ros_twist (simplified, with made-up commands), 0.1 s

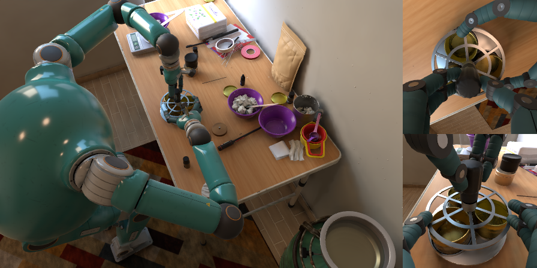R 448 50 64, 16 91 -37, 99 -14 9, 104, tips 0 -61 145, 12 60 147, -12 60 146. L 452 85 109, 0 0 -100, -67 -75 1, 22, tips 0 20 145, 12 -19 146, -12 -20 146. Base. Camera 163 -665 1030, 25 49 -84, 85 -52 -5

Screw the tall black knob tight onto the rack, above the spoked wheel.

right_twist: {linear: {x: 0.000, y: 0.000, z: 0.000}, angular: {x: 0.00, y: 0.00, z: 0.00}}
right_gripper: {position: 0.104}
right_thumb: {thumb_x: 0.000, thumb_y: 0.000, thumb_z: 0.000}
right_index: {index_x: 0.000, index_y: 0.000, index_z: 0.000}
right_middle: {middle_x: 0.000, middle_y: 0.000, middle_z: 0.000}
left_twist: {linear: {x: 0.000, y: 0.004, z: 0.004}, angular: {x: -0.01, y: 0.00, z: -2.05}}
left_gripper: {position: 0.007}
left_thumb: {thumb_x: 0.000, thumb_y: 0.000, thumb_z: 0.000}
left_index: {index_x: 0.000, index_y: 0.000, index_z: 0.000}
left_middle: {middle_x: 0.000, middle_y: 0.000, middle_z: 0.000}
cmd_vel: {linear: {x: 0.000, y: 0.000}, angular: {z: 0.00}}
